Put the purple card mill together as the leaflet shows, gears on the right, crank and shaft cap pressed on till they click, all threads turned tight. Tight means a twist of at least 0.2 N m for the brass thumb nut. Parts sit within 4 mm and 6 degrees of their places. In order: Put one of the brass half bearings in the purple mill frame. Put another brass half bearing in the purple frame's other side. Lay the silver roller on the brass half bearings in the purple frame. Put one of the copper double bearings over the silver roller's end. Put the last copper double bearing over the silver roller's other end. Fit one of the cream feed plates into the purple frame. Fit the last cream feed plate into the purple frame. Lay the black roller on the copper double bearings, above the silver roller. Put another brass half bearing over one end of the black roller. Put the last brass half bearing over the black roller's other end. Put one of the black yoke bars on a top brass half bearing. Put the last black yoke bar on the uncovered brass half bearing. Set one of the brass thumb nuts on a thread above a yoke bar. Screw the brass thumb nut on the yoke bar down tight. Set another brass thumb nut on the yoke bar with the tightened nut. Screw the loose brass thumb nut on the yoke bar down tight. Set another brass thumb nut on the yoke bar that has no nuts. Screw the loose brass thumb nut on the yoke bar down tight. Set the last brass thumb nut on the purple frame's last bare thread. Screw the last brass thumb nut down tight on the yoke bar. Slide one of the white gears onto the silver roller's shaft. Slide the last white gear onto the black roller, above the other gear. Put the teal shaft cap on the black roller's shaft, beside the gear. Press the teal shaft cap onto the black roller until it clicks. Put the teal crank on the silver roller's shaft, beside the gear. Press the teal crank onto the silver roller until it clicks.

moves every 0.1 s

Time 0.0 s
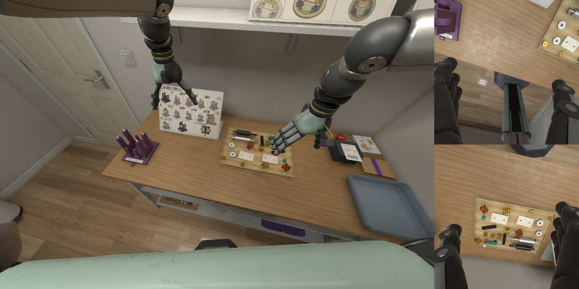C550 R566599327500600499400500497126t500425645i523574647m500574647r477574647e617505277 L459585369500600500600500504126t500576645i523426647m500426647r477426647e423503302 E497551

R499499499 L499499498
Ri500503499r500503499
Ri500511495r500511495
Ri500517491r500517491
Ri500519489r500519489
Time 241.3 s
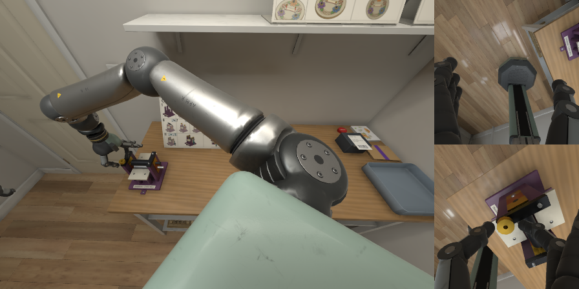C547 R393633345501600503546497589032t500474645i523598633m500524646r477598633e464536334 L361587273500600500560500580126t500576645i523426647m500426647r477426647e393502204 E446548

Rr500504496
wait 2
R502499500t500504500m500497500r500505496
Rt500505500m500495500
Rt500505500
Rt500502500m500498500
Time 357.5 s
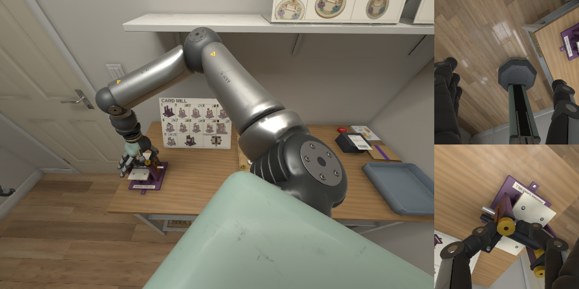C547 R422634344497600499418497443024t500478645i523602629m500520646r477602629e492532355 L361586273500600500560500580126t500576645i523426647m500426647r477426647e393503204 E446548

Rt500499500m500496500
Rt500506498m500493498
Rt500519493i500496504m500476489r500496504
R501500499500502500500t500529486i500494505m500462477r500494505
R501499499500510500500t500531484i500494505m500458473
R500499499500519500500t500531484i500494505m500458473r500494505
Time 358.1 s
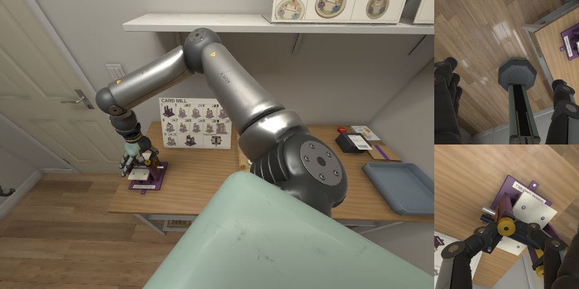C547 R422635344497600499414497449019t500480644i523597634m500517645r477597634e492533355 L361586273500600499560500580126t500576645i523426647m500426647r477426647e393502204 E446548

R500499499500523501500t500530485i500494505r500494505
R501498498500523501500i500493505r500493505e499503500
R501498498500523500500
R500498499500521500500
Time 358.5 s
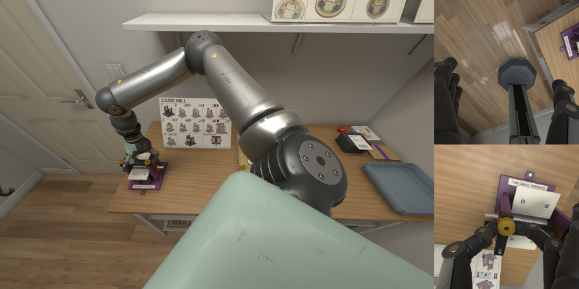C547 R422634344497600500402497481017t500481644i523590639m500516645r477590639e492534356 L361586273500600500560500580126t500576645i523426647m500426647r477426647e393502204 E446548

R500498499500514500500i500496503r500495503
Ri500495503r500494503
hold
Ri500499500r500495502
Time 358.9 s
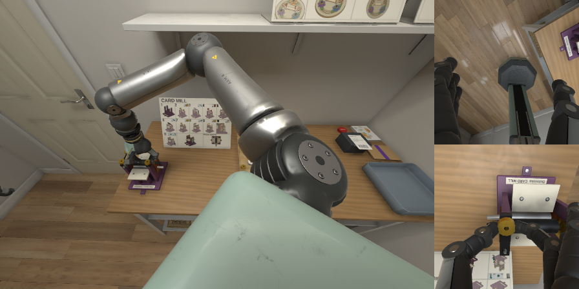C547 R422634344497600500400497493017t500481644i523585642m500516645r477584642e492535356 L361586273500600499560500580126t500576645i523426647m500426647r477426647e393502204 E446548

R500498499500502500500i500499500r500495502
R500498499500509500500i500498501r500495502
R500498499500517501500i500496502r500496502
R500498499500521501500
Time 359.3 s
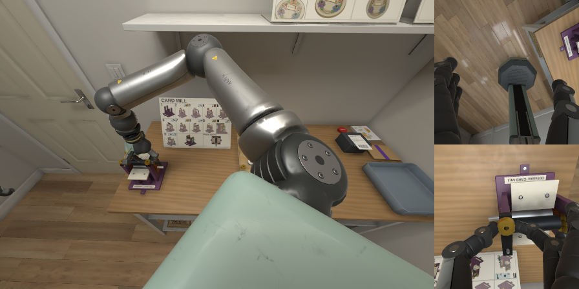C547 R422634344497600501400497505017t500481644i523583643m500516645r477579644e492536357 L361586273500600500560500580126t500576645i523426647m500426647r477426647e393502204 E446548

R500498499500522500500
R500498499500523500500i500497501e497501499
R500498499500521500500
R500498499500513500500
